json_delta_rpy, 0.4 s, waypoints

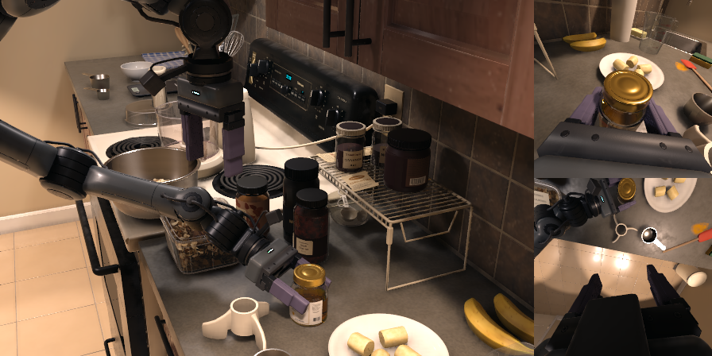R 491 -117 350, 0 0 -100, 38 -92 0, 80. L 669 -102 49, 51 -79 -34, -84 -55 0, 69. Base. Camera 259 -922 688, 34 85 -41, 93 -37 -1

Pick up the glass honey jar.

{"right": {"position": {"x": 0.0, "y": 0.1, "z": 0.0}}, "left": {"position": {"x": -1.5, "y": 1.3, "z": 55.9}, "grip": 0.63}}
